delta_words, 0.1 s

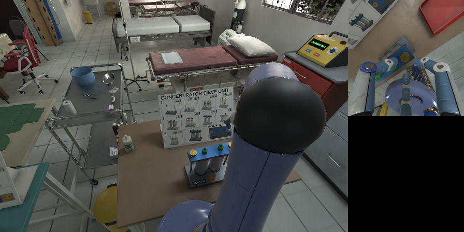R 253 519 419, 0 100 0, 56 0 -83, 39, tips 0 -29 146, 23 14 146, -23 14 146. Base. Camera 761, 0 69 73, 100 0 0

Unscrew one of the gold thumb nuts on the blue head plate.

R left 1 down 10 away 1 tipaway 0 open 5t500498501i503502501m497502501 B500500500
